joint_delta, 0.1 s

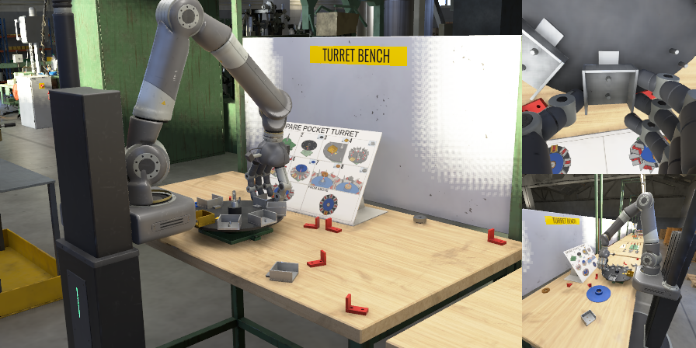R joints 28 11 19 126 -9 51 -114, 460 -36 948, -1 12 -99, 3 99 12, 57, tips 0 -41 176, 30 39 178, 0 40 178, -30 32 177. Torso joints 726. Base. Camera -743 -1428 1450, 63 74 -23, 76 -65 -3

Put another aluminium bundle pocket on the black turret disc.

R501494501498499509497504t500497500i500502500m500502500r500503500 B500500500
